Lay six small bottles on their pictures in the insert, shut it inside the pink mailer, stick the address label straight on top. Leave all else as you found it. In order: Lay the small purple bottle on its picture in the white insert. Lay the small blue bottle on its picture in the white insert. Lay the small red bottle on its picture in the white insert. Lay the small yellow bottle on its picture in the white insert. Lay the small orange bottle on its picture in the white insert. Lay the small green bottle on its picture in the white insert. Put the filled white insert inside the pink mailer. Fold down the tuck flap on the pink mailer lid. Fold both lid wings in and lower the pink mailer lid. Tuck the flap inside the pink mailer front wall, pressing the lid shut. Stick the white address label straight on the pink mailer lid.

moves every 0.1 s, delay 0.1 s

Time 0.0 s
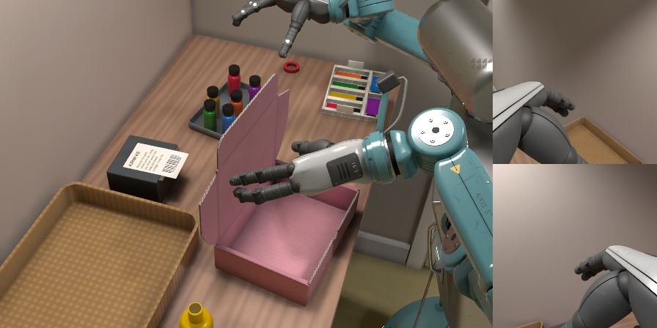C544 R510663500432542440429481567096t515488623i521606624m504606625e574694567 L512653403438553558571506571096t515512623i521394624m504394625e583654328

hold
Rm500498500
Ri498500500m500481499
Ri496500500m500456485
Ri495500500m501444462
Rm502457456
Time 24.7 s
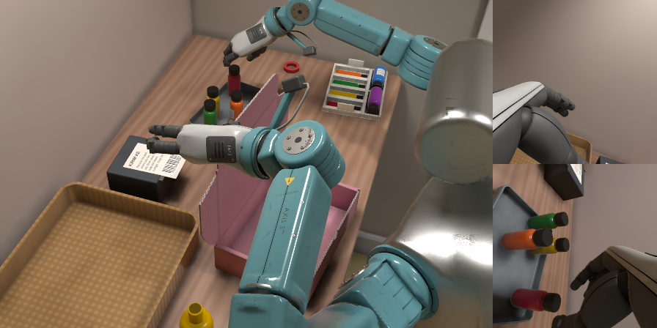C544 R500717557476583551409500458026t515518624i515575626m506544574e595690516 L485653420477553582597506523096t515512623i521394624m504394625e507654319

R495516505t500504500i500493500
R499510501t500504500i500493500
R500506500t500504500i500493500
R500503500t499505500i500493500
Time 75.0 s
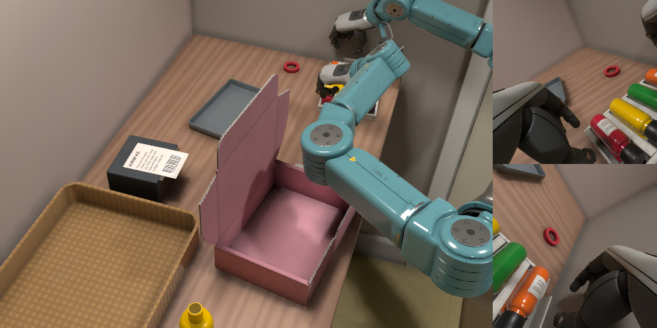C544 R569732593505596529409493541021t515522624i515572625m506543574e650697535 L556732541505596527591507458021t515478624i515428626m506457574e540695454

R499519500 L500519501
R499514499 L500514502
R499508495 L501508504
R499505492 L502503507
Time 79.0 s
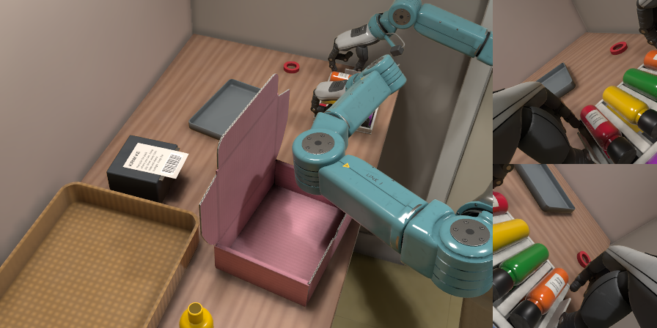C544 R567738579496599512403494522021t514522624i515572625m506543574e655702536 L552739533501599517590507457021t514479624i515428626m506457574e536698451

hold
Rt523505497 Lt525491497
Li500500499
Lt524491497
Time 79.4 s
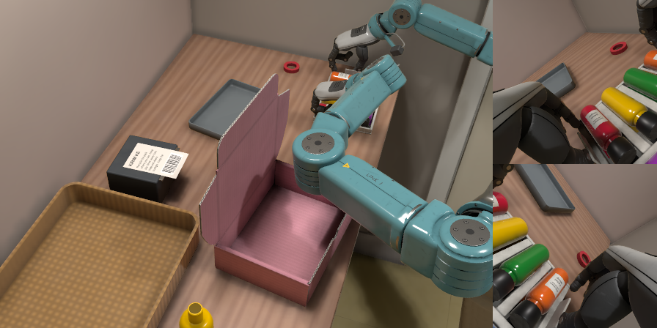C544 R567738579496599512403494522021t515522624i515572625m506543574e655702536 L552739533501599517590507457021t514479624i515428626m506457574e536698451

L504498506
Rt522506498
Li500500501
Lt523491498
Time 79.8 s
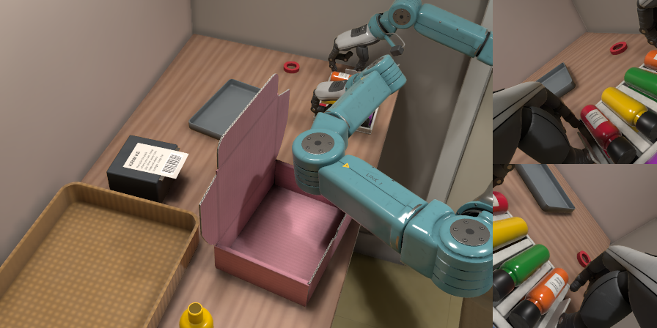C544 R567738579496599512403494522022t515521624i515572625m506543574e655702536 L552739533501599517590507457021t514478624i515428625m506457574e536698451

hold
Rt521506499
R493500490
R493495489 L503493506
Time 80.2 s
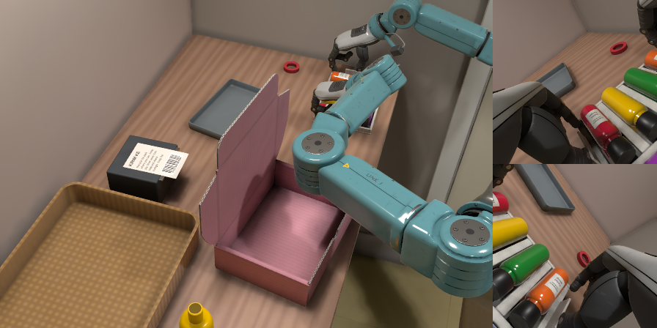C544 R567738579496599512403494522022t515521624i515572625m506543574e655702536 L552739532501599517590507457020t514477624i515428626m506457574e536698451

R494489488 L502486506501500499500t522493498
R494479487499503501500 L502476505501501500500
R495472486499504501500t521507498 L502468504501501500500
R495466486498504501500t520507498 L501463503500502500500t522493497
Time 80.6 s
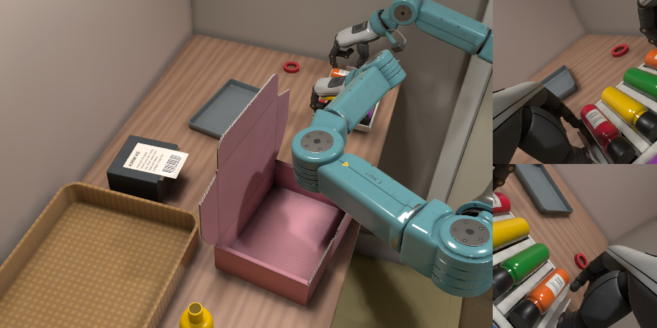C544 R567734578496599512403494523022t515521625i515572625m506543574e655701536 L552735532501599516589506456020t514477625i515428626m506457574e536696451

R495463485498504500500 L500461503500502500500t522493497e502476502
R496463483498506500500 L499462501500503500500t521494497
R496467480498507501500 L498465499500504500500
R497477478499508501500t519507498 L497475498500506500500
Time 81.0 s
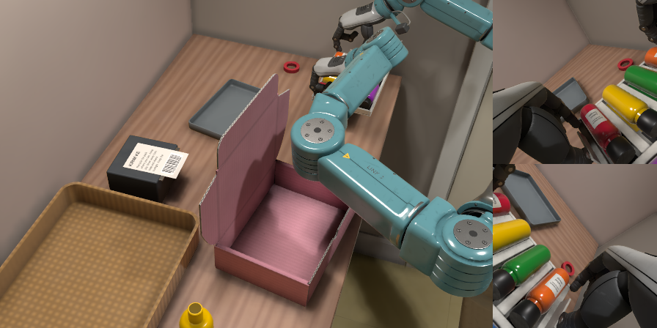C544 R568720576497599511404494528021t515521625i515572625m506543574e655694537 L550721531500599514587507452020t514477624i515428626m506457574e534688450

R497485476499509501500e505493502 L495484496500508500500
R497492475499510501500 L495491495500508500500t520494498
R497496476499509501500 L496494496501507500500i499500499
R497498479499507501500t518506498 L499497498501506499500
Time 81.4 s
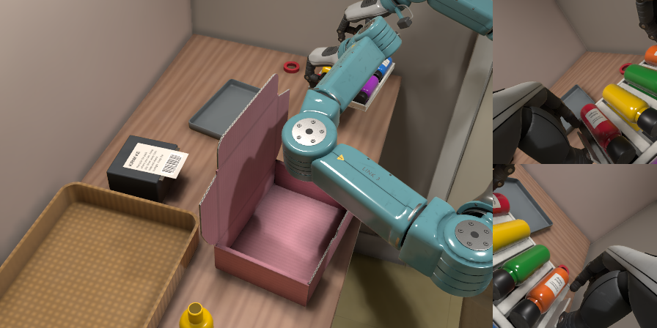C544 R569714570498599511408493539021t515522625i515572625m506543574e658692538 L546714527500599512581507442020t514478624i515428626m506457574e530685445

R496499482499506500500 L501497500501504499500
R495498486 L503497502501502499500
hold
Rt517505498
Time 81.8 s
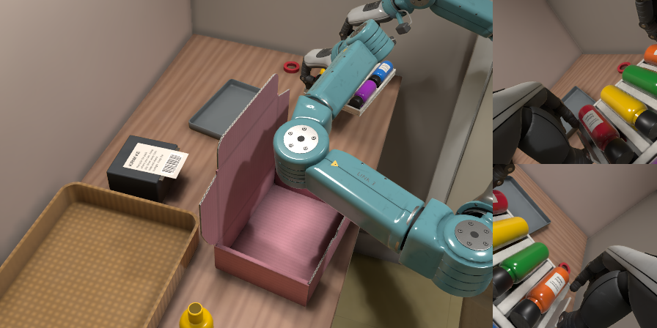C544 R570714567499599511411494546020t515523624i515572625m506543574e659692538 L544714525500599511577507436020t514478624i515428625m506457574e527685442

Lt519494499i500500501
hold
hold
Rt517505499
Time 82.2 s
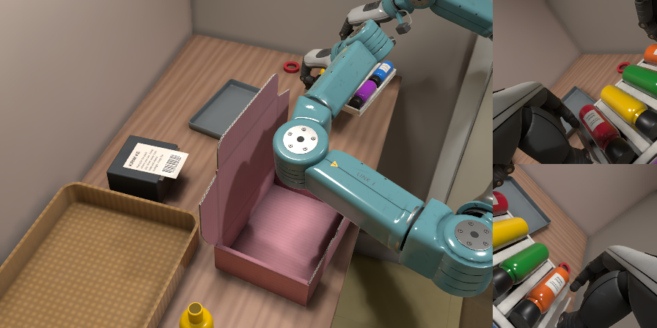C544 R570714566499599511411494546020t515523624i515572625m506543574e659692538 L544714525501599511577507436021t514478624i515428625m506457574e527685442

Lt519494498
Rt516505499 Li501500500
Rt516505499
Lt518494498
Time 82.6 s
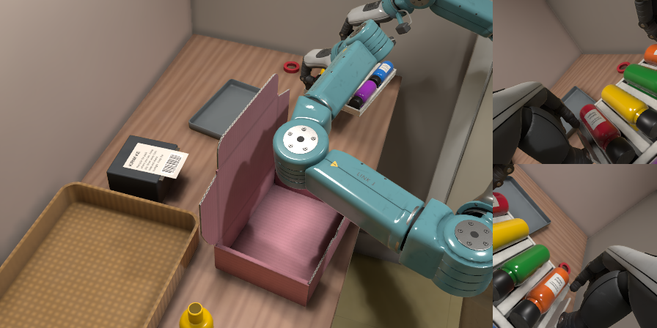C544 R570714566499599511411494546021t515522624i515572625m506543574e659692538 L544714525501599511577507436021t514478624i515428626m506457574e527685442

hold
Li500501500
hold
Rt516505499
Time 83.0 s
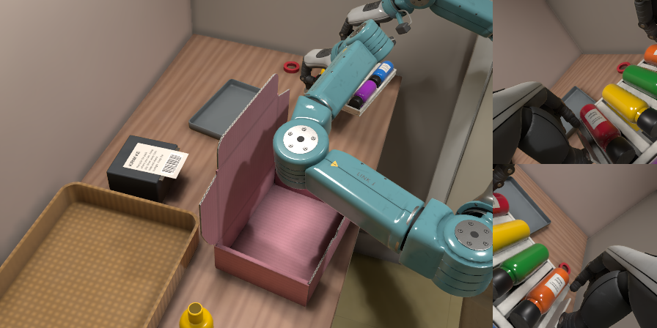C544 R570714566499599511411494546021t514522624i515572625m506543574e659692538 L544714525501599511577507436020t513478624i516428626m506457574e527685442

hold
Li499500499
hold
hold
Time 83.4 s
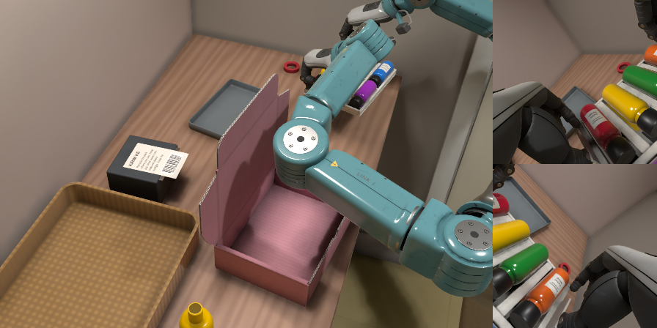C544 R570714566499599511411494546021t514522624i515572625m506543574e659692538 L544714525501599511577507436020t513478624i516428626m506457574e527685442

hold
hold
hold
Rt515505499 Li500500501
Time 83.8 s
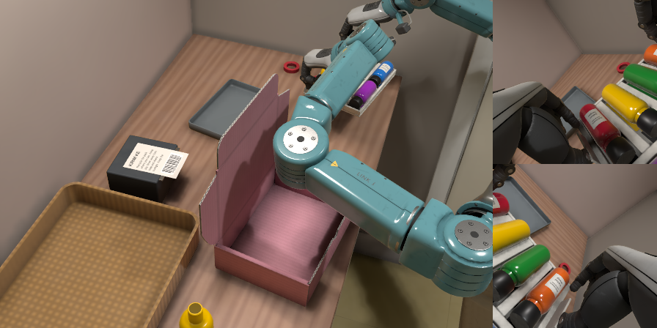C544 R570714566499599511411494546021t514522624i515572625m506543574e659692538 L544714525501599511577507436020t513478624i515428625m506457574e527685442

hold
Lt518495499
hold
hold
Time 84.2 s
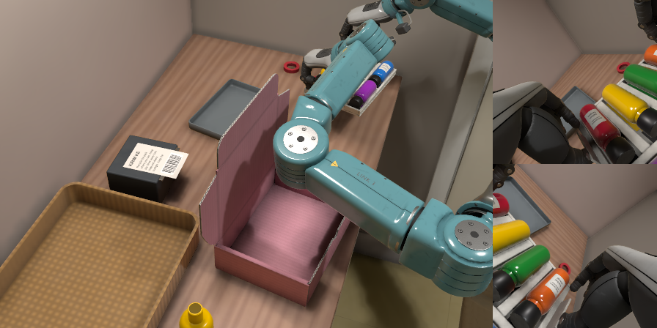C544 R570714566499599511411494546021t514522624i515572625m506543574e659692538 L544714525501599511577507436020t513478624i515428626m506457574e527685442

hold
hold
hold
hold
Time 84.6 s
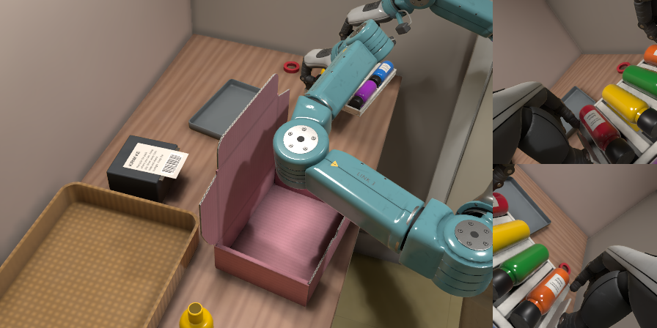C544 R570714566499599511411494546021t514522624i515572625m506543574e659692538 L544714525501599511577507436021t513478624i515428626m506457574e527685442

hold
Lt518494499
Li500500499
hold
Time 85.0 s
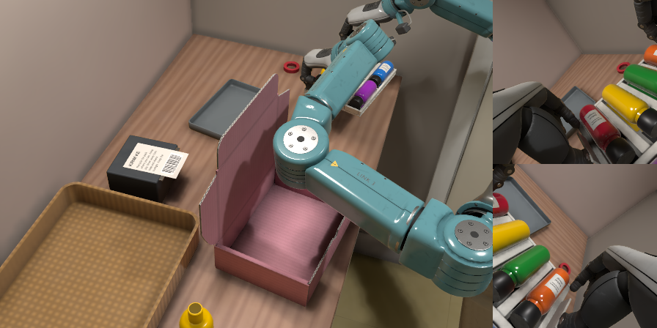C544 R570714566499599511411494546021t514522624i515572625m506543574e659692538 L544714525501599511577507436021t513478624i515428626m506457574e527685442

hold
hold
Lt518494498
Li500500501
